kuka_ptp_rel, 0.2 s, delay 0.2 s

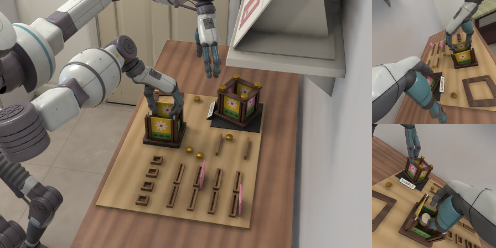R joints 145 8 -91 107 69 -80 85, 634 262 119, 4 4 -100, 95 31 5, 38, tips 21 29 153, 34 87 155, 9 87 154. L joints 24 103 25 98 125 -68 -33, 652 514 166, 0 -2 -100, -72 70 -1, 119, tips 21 14 152, 30 -130 154, 6 -130 154. Torso joints 284. Base. Camera 1351 -858 1114, -39 68 -62, 87 49 0

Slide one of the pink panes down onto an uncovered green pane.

R: PTP_REL {A1 -0.72, A2 2.24, A3 0.57, A4 -2.33, A5 0.34, A6 0.95, A7 -4.85}
R: GRIP(23.8)
R: SET_thumb({thumb_x 0.0, thumb_y 1.5, thumb_z 0.0})
R: SET_index({index_x 0.0, index_y -3.3, index_z 0.0})
R: SET_middle({middle_x 0.0, middle_y -4.4, middle_z 0.0})
L: PTP_REL {A1 -0.20, A2 0.16, A3 0.03, A4 -0.11, A5 0.15, A6 0.11, A7 -0.10}
